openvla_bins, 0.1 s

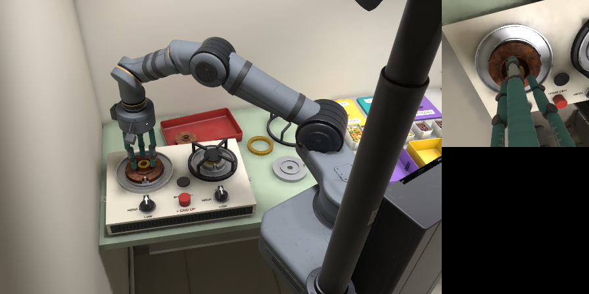R -231 37 1258, -1 74 67, 76 -43 49, 47. Base. Camera 987, 1 -74 -67

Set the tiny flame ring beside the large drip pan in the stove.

128 129 129 128 128 128 94 128 128 128
